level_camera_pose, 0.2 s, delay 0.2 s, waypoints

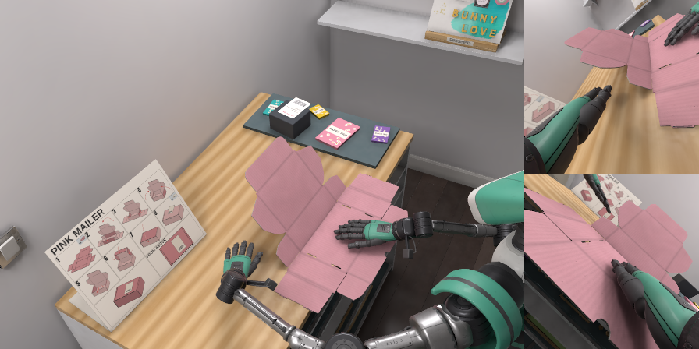R 213 1355 1052, -28 95 11, -90 -30 31, 30, tips 56 104 74, 27 144 96, 4 154 101, -18 144 98, -40 123 85. L -153 1278 912, 1 98 22, -6 22 -97, 30, tips 55 -104 74, 27 -143 97, 4 -154 102, -18 -144 97, -40 -123 85. Base. Camera 2173, -6 69 72, 100 8 0
R553839513472595511410470531030t500500500i500500500m500500500r500500500l500500500 L462820478501598522494522403030t500500500i500500500m500500500r500500500l500500500 B500500500

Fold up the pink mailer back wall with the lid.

R554843513478597508408477531015i499498503m503475521r500492507 L461820478501598522495522403059t518560537i496528523m500524518r503514513l503505506
